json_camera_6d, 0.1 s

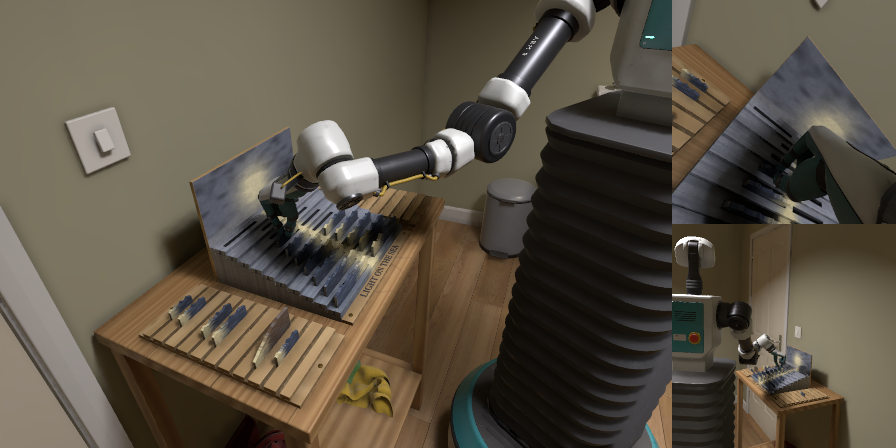R -101 11 796, 7 77 64, -85 -29 45, 0, tips 15 37 124, 17 53 126, 7 44 64, -10 42 58, -22 41 52. Base. Camera 1354, -6 -85 -52
{"arm": {"position": [-0.101, 0.011, 0.796], "rotation": [-0.529, 0.571, -0.628, -0.846, -0.293, 0.446], "gripper": 0.000, "thumb": [0.015, 0.037, 0.124], "index": [0.017, 0.053, 0.126], "middle": [0.007, 0.044, 0.064], "ring": [-0.010, 0.042, 0.058], "little": [-0.022, 0.041, 0.052]}, "base": [0.000, 0.000, 0.000]}

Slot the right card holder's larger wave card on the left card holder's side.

{"arm": {"position": [-0.100, 0.012, 0.800], "rotation": [-0.537, 0.502, -0.677, -0.843, -0.290, 0.453], "gripper": 0.000, "thumb": [0.016, 0.045, 0.122], "index": [0.018, 0.044, 0.123], "middle": [0.007, 0.044, 0.064], "ring": [-0.010, 0.042, 0.058], "little": [-0.021, 0.041, 0.052]}, "base": [0.000, 0.000, 0.000]}
